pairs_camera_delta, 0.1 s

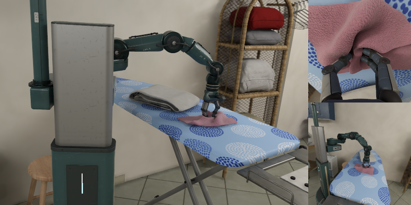R 257 62 1462, -5 96 29, -87 10 -49, 22, tips 0 -25 121, 10 14 124, -10 9 123. Camera 1385, 6 -96 -29

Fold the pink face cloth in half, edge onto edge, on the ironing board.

position x=+0 y=+3 z=+1 rotation rx=-0.3 ry=-0.1 rz=+0.6 grip=-22 thumb thumb_x=+0 thumb_y=+28 thumb_z=-12 index index_x=+0 index_y=-24 index_z=-13 middle middle_x=+0 middle_y=-21 middle_z=-12
